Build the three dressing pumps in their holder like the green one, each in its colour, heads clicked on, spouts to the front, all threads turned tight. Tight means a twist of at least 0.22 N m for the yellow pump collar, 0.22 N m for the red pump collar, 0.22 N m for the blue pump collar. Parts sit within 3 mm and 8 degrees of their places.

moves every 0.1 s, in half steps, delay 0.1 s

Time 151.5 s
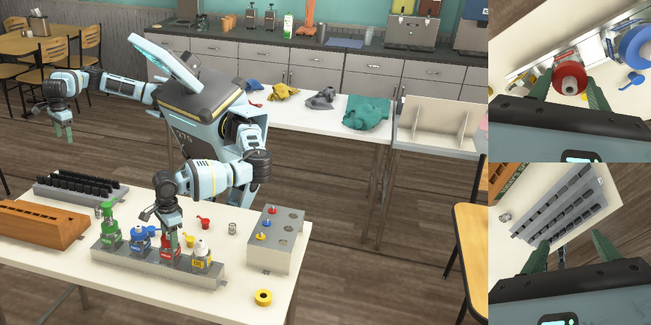C530 R323704647500600501425500566075e331665722 L446733526500600500446500584055e516680559

L500500500500502500518
hold
hold
hold
L500498500
L500488500
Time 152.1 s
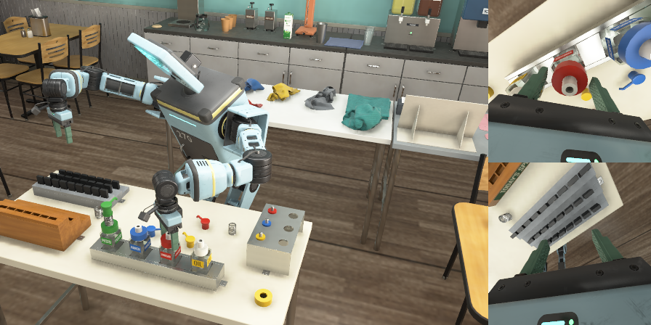C530 R323704647500600501425500566075e331665722 L446733526500600500446500584073e516680559

L500472500500500500503
L504450499500496500500
L513436496500488500500
L534446486500468500500
L555466477500448500500
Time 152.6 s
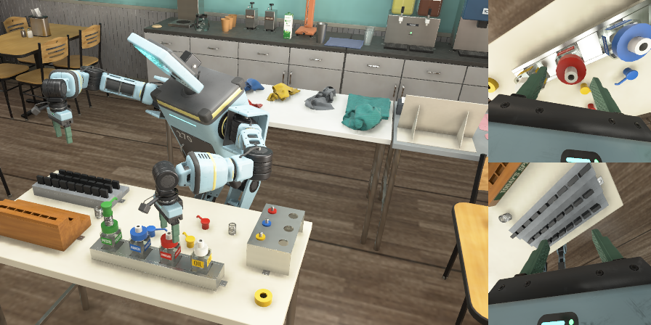C530 R323704647500600501425500566075e331665722 L448722525500600500440500580076e518676560

L570488471500434500500
L579504468500426500500e551500511
L583510466500422500500
L583508466500420500500
L583508466500422498500
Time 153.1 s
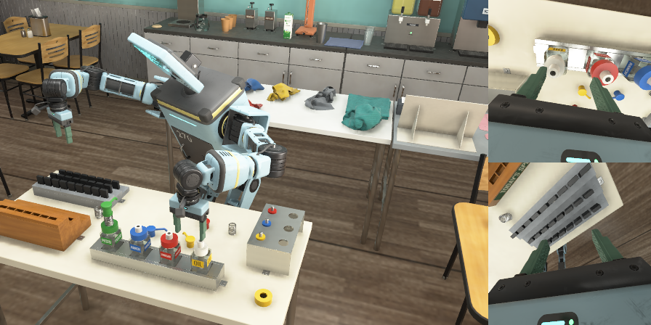C530 R323704647500600500425500566075e331665722 L466720518499600500406499533076e529676562

L581510468500422498500
L577522469500426500500
L575534469498430500500
L572546471498432500500
L574556471500430500500
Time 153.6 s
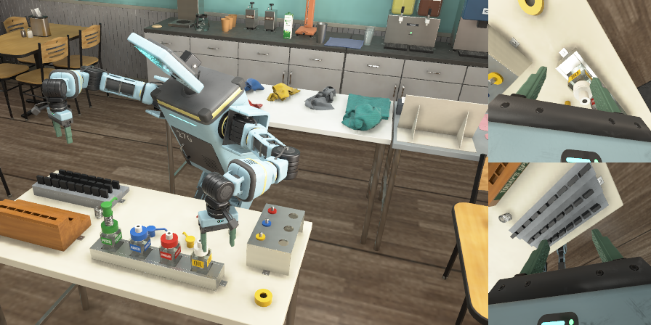C530 R323704647500600500425500566075e331665722 L488725509499600500408499462076e540680566

L574562471500430500500
L575564469500430500500e519508508
L575562469500430500500e511506505
L572558471498430500500e508514503
L568560474498434498500
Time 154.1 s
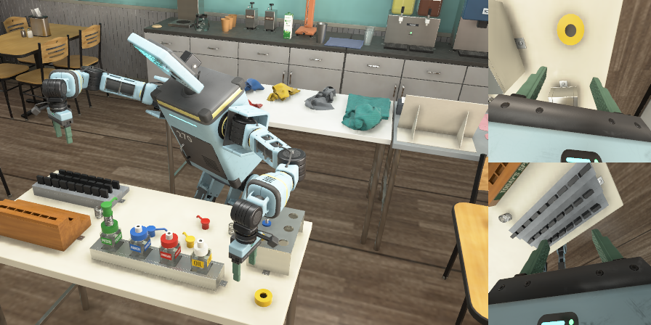C530 R323705647500600501425500566075e331665722 L509742500499600500452500412076e545684569

L560556475500444500500
L536546484500466500500
L515532494498486500500
L504516499498496500500
hold
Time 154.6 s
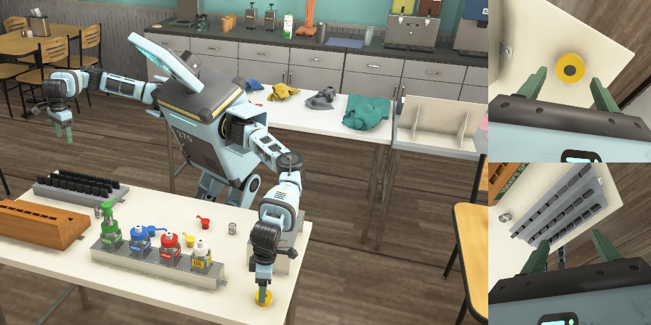C530 R323704647500600501425500566075e331665722 L521755495499600500492500400076e545688568

hold
L500510500
L502520500
L502526500
L500526500
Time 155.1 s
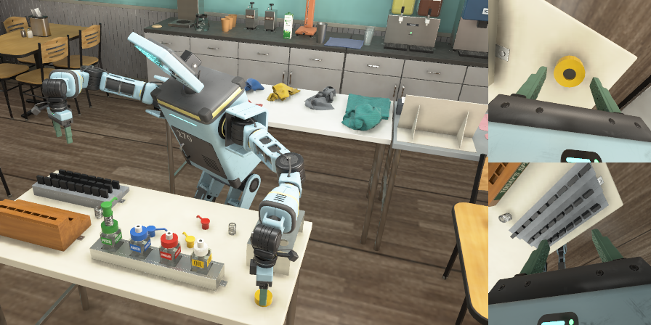C530 R323704647500600501425500566075e331665722 L522759495499600499493499400076e545689568

L500524500
L500516500500500500476
L500508500
hold
hold
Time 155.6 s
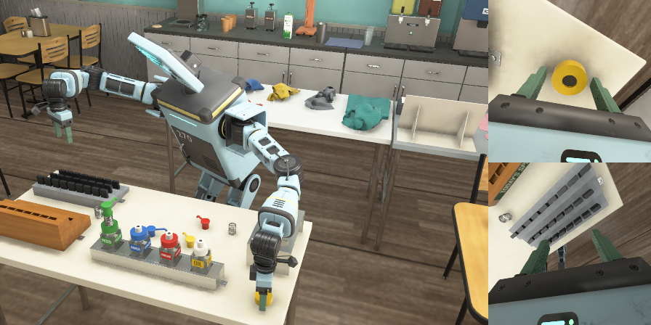C530 R323704647500600501425500566075e331665722 L522763495499600500492500400076e544690568

hold
hold
hold
hold
L502498500
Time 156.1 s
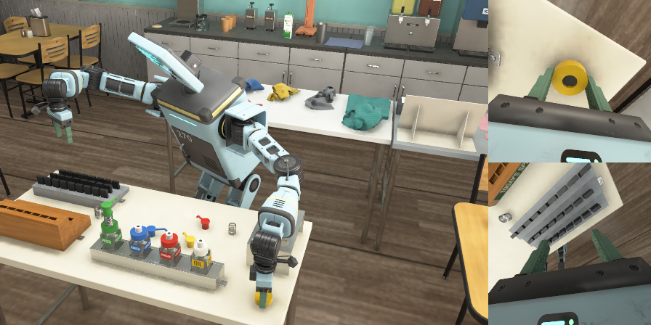C530 R323704647500600501425500566075e331665722 L522763495499600500492499400055e544690568

L500486500
L496470501500494500500
L485456508500472500500
L472448513500446500500
L462446515500428500500
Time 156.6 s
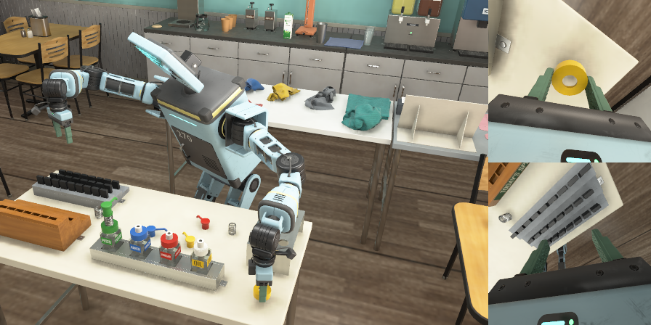C530 R323704647500600501425500566075e331665722 L519754497499600499514499401055e546688569

L457450519502420500500
L455452520502416500500
L455454520500414500500
L457452519500414500500e498480498
L457452519500414500500
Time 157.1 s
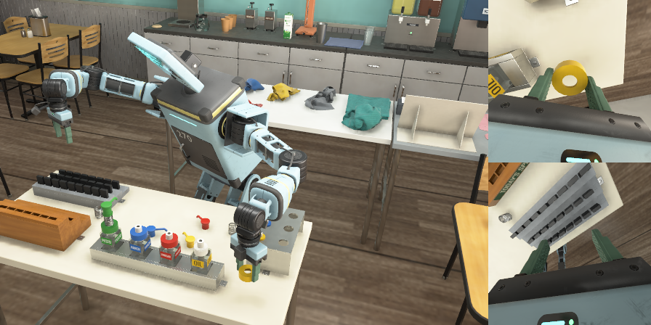C530 R323705647500600501425500566075e331665722 L507741502500600500580500440055e546684569

L455452518500414500500
L455454518500414500500
L455452518500414500500
L455452518502414500500
L455452520502414500500
